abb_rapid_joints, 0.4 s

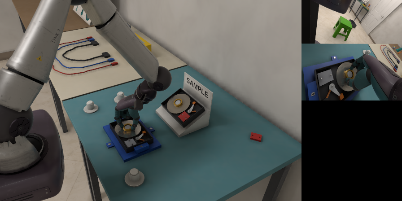R joints -34 47 -28 105 -128 -71 18, 385 156 41, 0 -1 -100, -73 69 -1, 15, tips 15 26 124, 18 68 126, 7 44 67, -9 40 59, -21 40 53. Torso joints 675. Base. Camera 187 -552 668, 31 76 -58, 92 -38 -1
MoveAbsJ [-34.4,47.1,-28.3,104.7,-127.7,-71.0,17.8], vmax, fine, tool0;
g_MoveTo 15.1;
Set_thumb [15.3,26.1,124.1];
Set_index [17.5,68.4,125.5];
Set_middle [6.6,43.9,66.7];
Set_ring [-9.5,40.4,59.2];
Set_little [-21.1,39.7,53.3];
Set_torso [675.5];
Set_base [0.0,0.0,0.0];

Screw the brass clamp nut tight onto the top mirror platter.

MoveAbsJ [-32.8,38.4,-27.9,126.0,-87.0,-49.0,31.9], vmax, fine, tool0;
g_MoveTo 0.2;
Set_thumb [17.3,50.7,116.1];
Set_index [19.2,43.5,117.1];
Set_middle [6.6,44.9,63.1];
Set_ring [-10.5,41.6,56.6];
Set_little [-21.1,40.6,52.0];
Set_base [0.0,0.2,0.0];
